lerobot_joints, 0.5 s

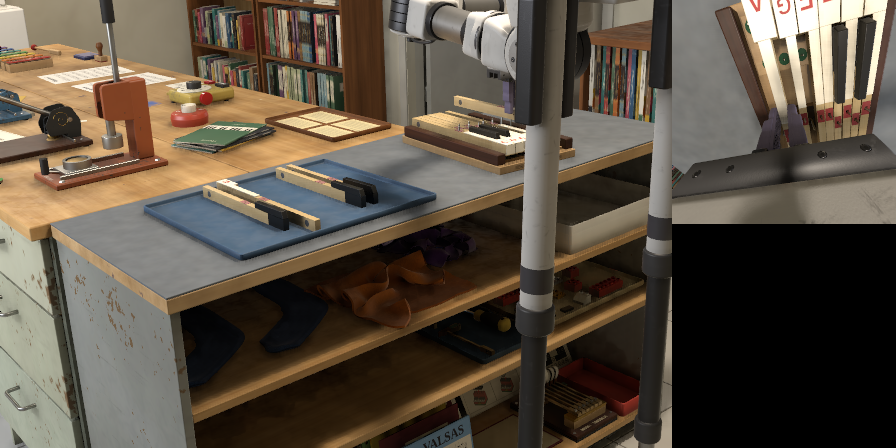R joints 1 96 97 83 83 84 -77, 671 -395 97, -1 -1 -100, 11 99 -1, 12. Torso joints 639. Camera -723 1136 573, 76 -56 -34, -61 -79 -5
{"j1.pos": 1.0, "j2.pos": 96.2, "j3.pos": 96.9, "j4.pos": 83.3, "j5.pos": 82.6, "j6.pos": 83.5, "j7.pos": -77.3, "grip.pos": 11, "t1.pos": 638.8}

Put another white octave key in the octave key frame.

{"j1.pos": 1.1, "j2.pos": 95.6, "j3.pos": 97.6, "j4.pos": 83.4, "j5.pos": 83.3, "j6.pos": 82.8, "j7.pos": -77.4, "grip.pos": 0, "t1.pos": 638.8}
